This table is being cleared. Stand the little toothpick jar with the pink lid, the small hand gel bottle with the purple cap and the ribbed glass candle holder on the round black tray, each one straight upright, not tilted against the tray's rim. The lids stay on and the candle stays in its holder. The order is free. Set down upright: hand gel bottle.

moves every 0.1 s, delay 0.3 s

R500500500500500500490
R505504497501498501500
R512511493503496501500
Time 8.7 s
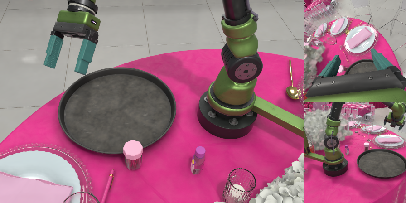C546 R452621389475563426418527551094e533553408

R522519488505493503500
R531527484507489504500
R537532480509487504500
R539534479509487505500
R540535479509486505500
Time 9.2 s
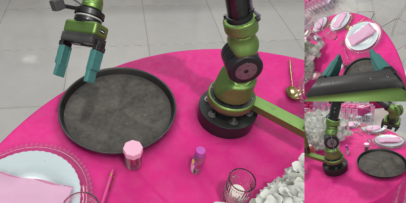C546 R459627385478566428414521546084e535552407

R539535480509486505500
R538534480509487504500
R537532481509487504500
R532527484508489504500
R523520488506492503500
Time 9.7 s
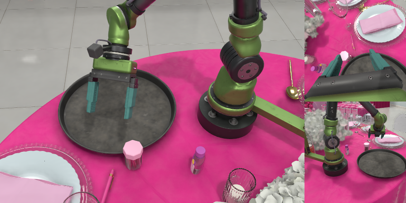C546 R479646373489576436403507525084e542550405

R513512493503495501500
R505505497501498500500
hold
hold
R500501500
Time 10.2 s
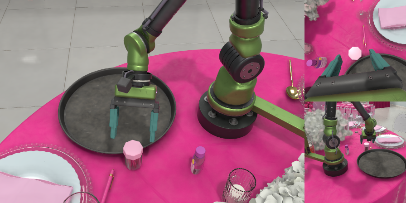C546 R492657367494582443401500510084e544550404

R500507497
R500515492
R500523488
R500527487
R500524489
R500518491500501501460
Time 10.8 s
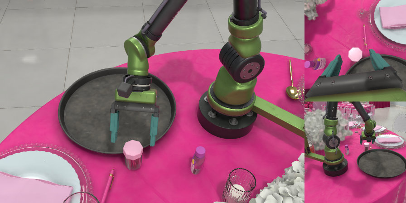C546 R492660365494582443401500510084e541551402

R500512494500500501460
R500507497500500500460
hold
R500501500500500500460
R500500500500500500460
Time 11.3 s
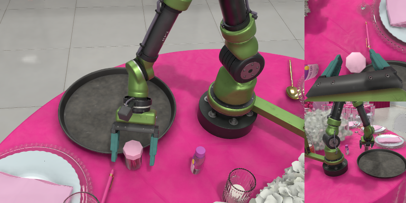C546 R492671359494582443401500510084e530555397

R500500500500500500490
R500500500500500500490
R500500500500500500490
hold
hold
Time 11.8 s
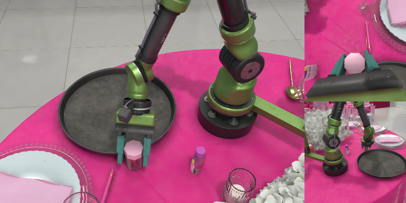C546 R491672359494582443401500510053e529555397

R500490500
R499479501
R491470509500503500500
R482469519500505500500
R473480530500508500500
R467493538500510500500
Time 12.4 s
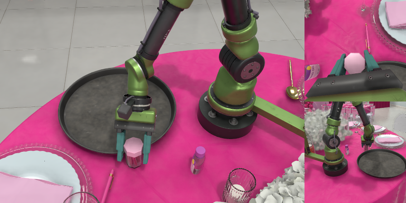C546 R491668359494582443401500510053e533553398

R463499542500511500500
R462500542500511500500
R463501542501511500500
R463501542501511500500
R464503540500510500500
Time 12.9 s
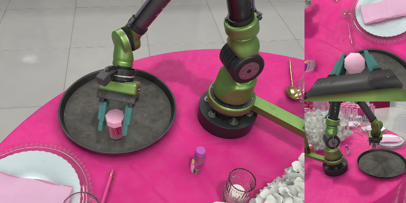C546 R477659376485582444403500525053e535552403

R468506536500509501500
R478512525500507501500
R489516513
R496511505
R499504501
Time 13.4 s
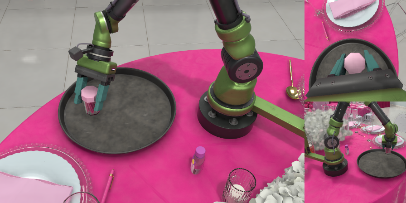C546 R460660396477582448409501542053e522558406

hold
hold
hold
hold
R500508500
R500516500
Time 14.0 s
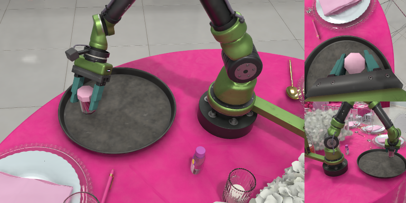C546 R455665401474582449411500546053e517560407

R501516500
R500510500500501500531e495504504
R500505500
R500502500
hold
hold
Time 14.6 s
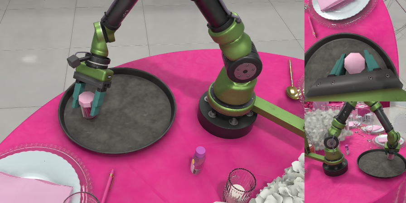C546 R455671401474582449411500546053e514563408

hold
hold
hold
hold
hold
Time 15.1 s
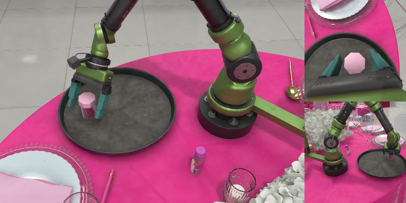C546 R455671401473582449411500546084e513563409

R500489500
R501477499500499500496
R505465495501495500500
R512460489501491500500
R519468485500486500500
R524481481500483499500
R526491479501481499500
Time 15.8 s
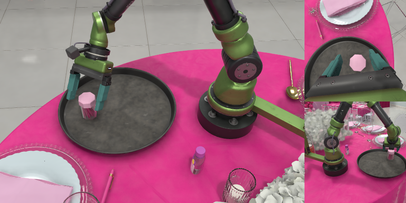C546 R457660400476582449409499542079e520559407

R526497479501480500500
R526501480500480500500
R526502481500481500500
R527501481500481500500
R527501482501481500500
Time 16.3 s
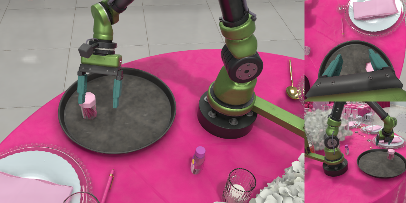C546 R468652391492583445401499514080e530554406

R528502484501481499500
R529502485501481499500
R528501486500481500500
R529501487500481500500
R529502488501481500500
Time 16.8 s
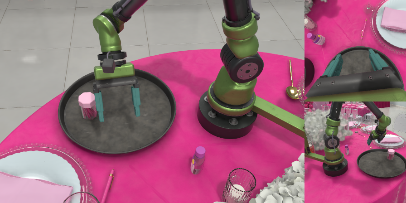C546 R484653380513584447403500475080e533553404

R529502489501481500500
R529502489500481500500
R530501489500481500500
R530501490500481500500
R530502491501481500500
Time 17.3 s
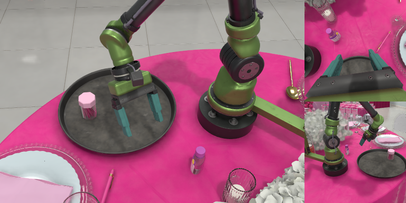C546 R500654373530584456418500443080e537551403

R529502491501481500500
R529501492500481501500
R529501492500482500500
R528501492500483500500
R522501494500486500500
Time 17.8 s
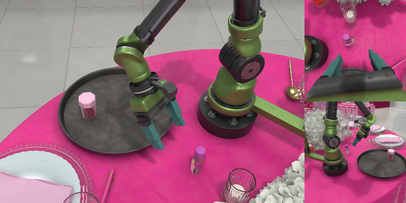C546 R516655368543585470443500418080e542550401

R515501497500490500500
R507500498
R502500499500499500500
hold
hold
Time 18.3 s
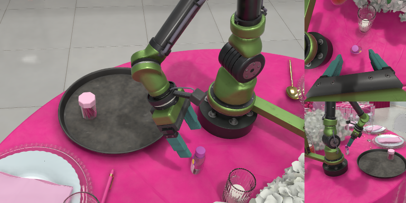C546 R527656365549585482466500406080e546550400

R504509498
R508519496
R511527495
R513530495501500500500
R512527496
R509520496500501500460
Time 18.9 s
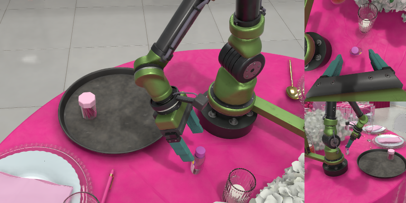C546 R529660363549585482466500406080e544550399

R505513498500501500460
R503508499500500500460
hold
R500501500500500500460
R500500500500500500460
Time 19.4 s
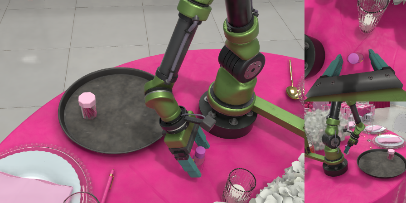C546 R534672361549585482465501406080e534554392

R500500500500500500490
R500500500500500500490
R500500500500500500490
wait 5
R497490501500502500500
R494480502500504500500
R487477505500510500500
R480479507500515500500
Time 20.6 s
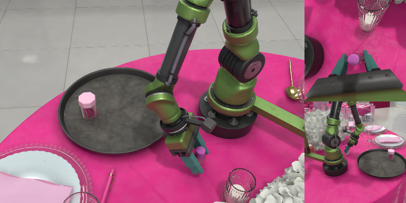C546 R535673361550585483465501406049e534554392

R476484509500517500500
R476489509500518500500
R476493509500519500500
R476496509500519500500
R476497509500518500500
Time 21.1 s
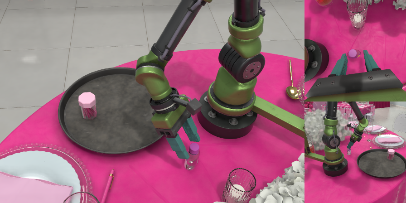C546 R526662365544585471444500417050e543550399

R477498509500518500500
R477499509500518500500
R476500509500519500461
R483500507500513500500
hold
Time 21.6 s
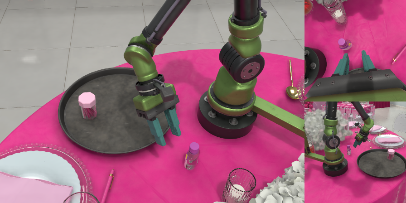C546 R514660369533585459421500438039e543550402

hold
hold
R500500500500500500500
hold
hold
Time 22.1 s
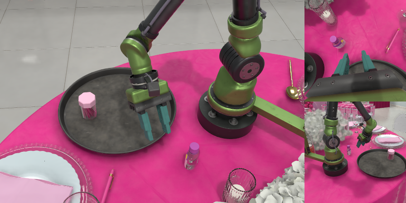C546 R507660372525585453411501454037e542550403

R503499499500497500540
R507498498500492500540
R511497497500488500540
R514497496500485500540
R515496496500482500540
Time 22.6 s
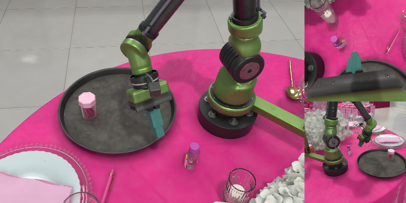C546 R508660372526585454413501451000e542550403

R516496496500481500540
R516496496500482500538
R516496495500482500500
R515496496500482500500
R515496497500483500500
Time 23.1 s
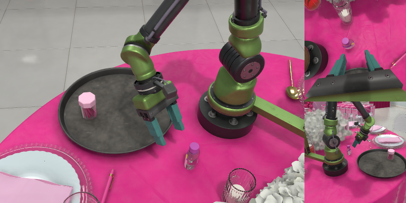C546 R516658370539585464432500427064e543550402

R511497497500487500500
R507498498500491500500
R504499499
hold
hold
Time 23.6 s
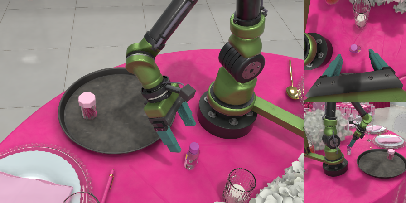C546 R523656368547585477456500410080e545550401

hold
R504510498
R509520496
R513529495
R514532494
R512529495
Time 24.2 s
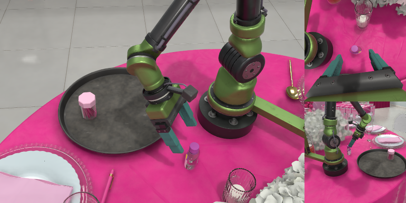C546 R524657367547585478457500410080e544550400

R509522496499500501460
R506514497499500501460
R504508498500500500460
hold
R500501500500500500460
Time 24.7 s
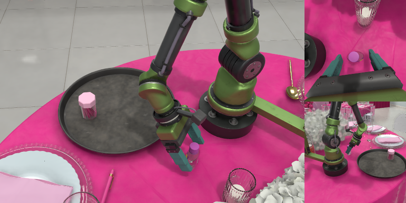C546 R530672364547585478457500410080e534554394

R499500500500500500460
R499500500500500500490
R500500500500500500490
R500500500500500500490
hold
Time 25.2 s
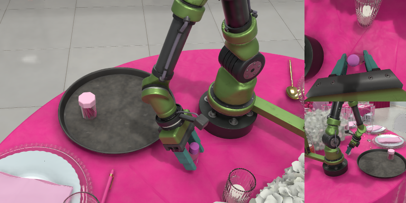C546 R532674364548585478457500409049e532554393

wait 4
R498490501500502500500
R494480503500505500500
R486476505500510500500
R479478507500515500500
R476484508500518500500
R475490509500519500500
R475493509500519500500
